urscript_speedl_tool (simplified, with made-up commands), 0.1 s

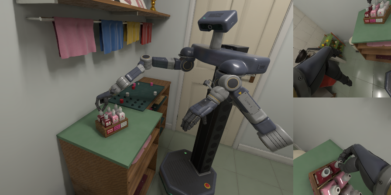R -279 514 826, -16 98 -14, -98 -14 16, 5, tips 15 38 124, 24 57 125, 5 59 126, -10 43 56, -22 41 51. L 241 413 560, 0 100 0, 96 0 28, 96, tips 15 12 123, 21 -106 124, 4 -106 125, -13 -107 122, -28 -104 102. Base. Camera 678, 2 45 89, 100 -4 0

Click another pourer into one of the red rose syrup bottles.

right: speedl(in_tool([-0.008, -0.008, 0.035, 0.00, 0.00, 0.00]), a=5)
right: rq_move(255)
right: set_thumb([0.000, 0.000, 0.000])
right: set_index([0.000, 0.000, 0.000])
right: set_middle([-0.003, 0.014, 0.012])
right: set_ring([0.000, 0.000, 0.000])
right: set_little([0.000, 0.000, 0.000])
left: speedl(in_tool([-0.001, 0.008, -0.002, 0.00, 0.00, 0.00]), a=5)
left: rq_move(0)
left: set_thumb([0.000, 0.000, 0.000])
left: set_index([0.000, 0.000, 0.000])
left: set_middle([0.000, 0.000, 0.000])
left: set_ring([0.000, 0.000, 0.000])
left: set_little([0.000, 0.000, 0.000])
set_base([0.000, 0.000, 0.00])
